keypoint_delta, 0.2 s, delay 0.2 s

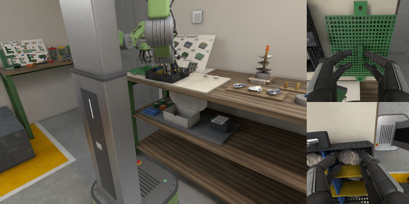R 87 327 1175, 0 100 0, -70 0 -72, 49, tips 19 -56 148, 18 9 155, -18 12 156, -18 -52 146. L -77 290 1480, 0 100 0, -70 0 72, 30, tips 18 23 146, 18 -23 146, -18 -23 146, -18 23 147. Base. Camera 1180, -2 40 92, 100 6 0

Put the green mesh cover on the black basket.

R500484501497499497504499503t499505499i500500500m500503500r500499501 Lt500499499i500500500m500500500r500500500 B500500500
